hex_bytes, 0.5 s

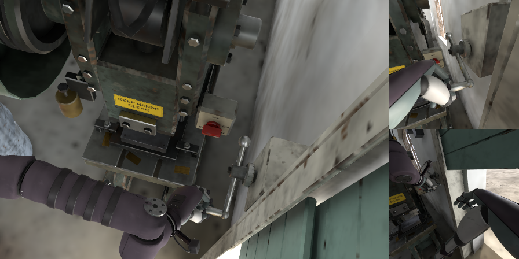R -31 901 -76, -14 65 75, 92 -18 33, 114, tips 15 -24 137, 21 109 141, 4 109 141, -13 110 136, -28 111 118. L 130 917 214, 56 83 1, -25 18 -95, 0, tips 16 -54 129, 22 -37 61, 5 -32 118, -6 -23 98, -23 -26 89. Camera 1940, 9 90 43, 100 -10 0

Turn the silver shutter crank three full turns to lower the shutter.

7FA80D80C8018007FF0008008008008008008008008008008008008008008008007294399568DD7FF897FFF8127FF8017CD7F37E08008008008008008007F881F7E7
